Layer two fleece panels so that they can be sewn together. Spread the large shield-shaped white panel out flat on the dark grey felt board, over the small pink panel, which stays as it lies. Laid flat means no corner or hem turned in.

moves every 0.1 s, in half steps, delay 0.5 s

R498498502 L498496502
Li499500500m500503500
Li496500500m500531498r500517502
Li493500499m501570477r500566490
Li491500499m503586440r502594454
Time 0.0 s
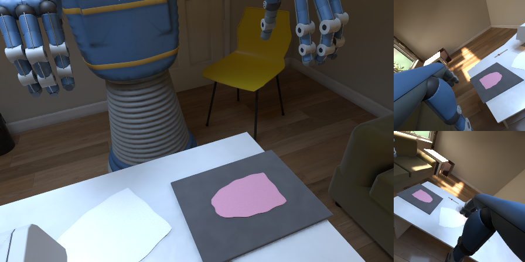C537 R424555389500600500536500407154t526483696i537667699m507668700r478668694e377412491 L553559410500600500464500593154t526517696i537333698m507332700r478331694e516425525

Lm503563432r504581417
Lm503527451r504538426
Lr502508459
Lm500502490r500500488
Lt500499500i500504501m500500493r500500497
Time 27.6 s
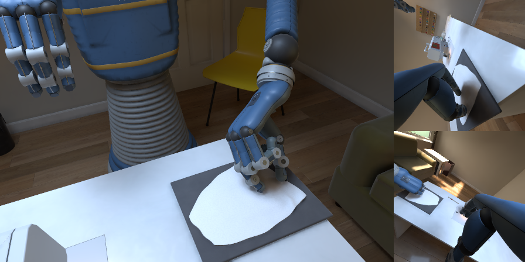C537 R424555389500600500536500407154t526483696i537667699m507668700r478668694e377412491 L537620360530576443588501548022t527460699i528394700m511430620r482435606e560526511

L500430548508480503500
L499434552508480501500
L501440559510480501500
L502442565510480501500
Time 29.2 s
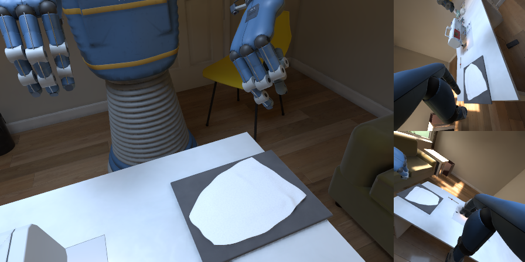C537 R424555389500600500536500407154t526483696i537667699m507668700r478668694e377412491 L543583393542585468559501580028t526463698i528388700m511430620r482435606e529443513

hold
hold
hold
hold
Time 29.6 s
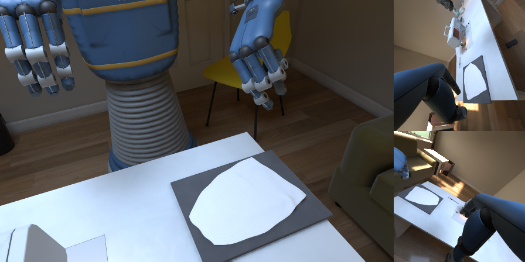C537 R424555389500600500536500407154t526483696i537667699m507668700r478668694e377412491 L543583393543585468559500580028t526463698i528388700m511430620r482435606e529443512

hold
hold
hold
hold
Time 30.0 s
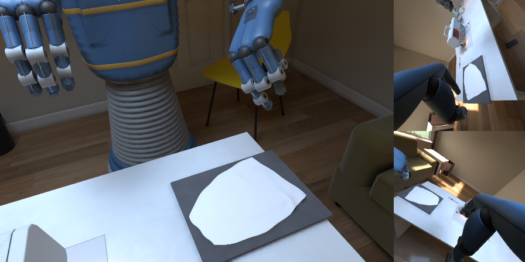C537 R424555389500600500536500407154t526483696i537667699m507668700r478668694e377412491 L543583393543585468559500580028t526463698i528388700m511430620r482435606e528443512

hold
hold
hold
hold
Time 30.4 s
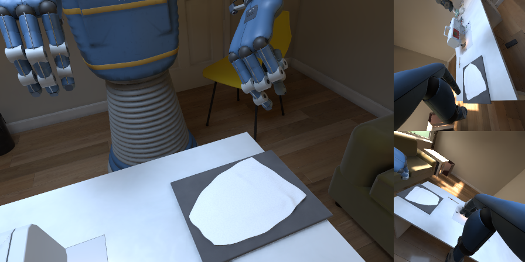C537 R424555389500600500536500407154t526483696i537667699m507668700r478668694e377412491 L543583393543585468560500580028t526463698i528388700m511430620r482435606e528443512

hold
hold
hold
hold
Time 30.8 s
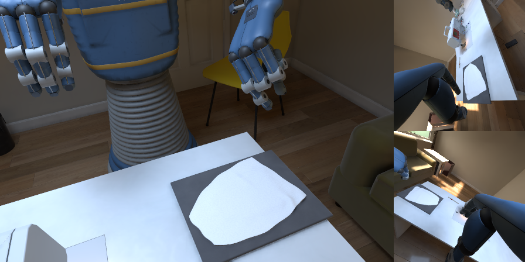C537 R424555389500600500536500407154t526483696i537667699m507668700r478668694e377412491 L543583393543585468560500580028t526463698i528388700m511430620r482435606e528443512

done
